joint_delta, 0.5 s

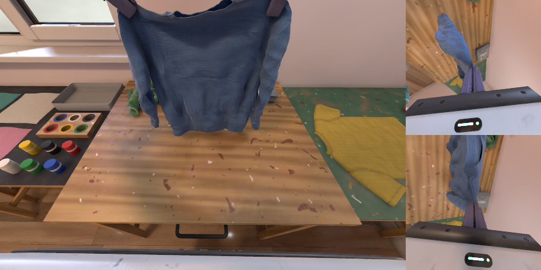R joints 151 24 -120 85 -58 80 -40, 519 -132 1248, 47 0 -88, 88 0 47, 2. L joints 95 42 -43 90 99 -96 -45, 518 152 1247, 39 -57 -73, 89 1 46, 3. Torso joints 343. Base. Camera 147 1 1307, 63 1 -77, 1 -100 0

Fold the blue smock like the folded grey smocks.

R500501500501499499500498 L500500500500500500500502 B500500500
